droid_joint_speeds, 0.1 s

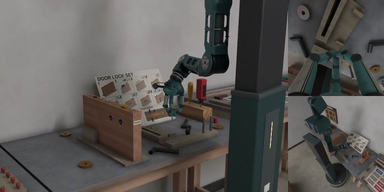R joints 29 -8 97 41 -102 76, 314 -39 123, 0 5 -100, -18 -98 -5, 4, tips 0 -11 152, 8 5 152, -9 5 152. Torso joints 837. Base. Camera -689 1244 592, 66 -72 -23, -74 -68 0

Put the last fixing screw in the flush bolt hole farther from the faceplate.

[-0.71, 0.36, -0.05, 0.12, 0.11, 0.66, 1.00, 0.000, 0.000, 0.000, 0.009, -0.007, 0.010, -0.011, -0.005, 0.011, 0.000, 0.000, 0.000, 0.00]
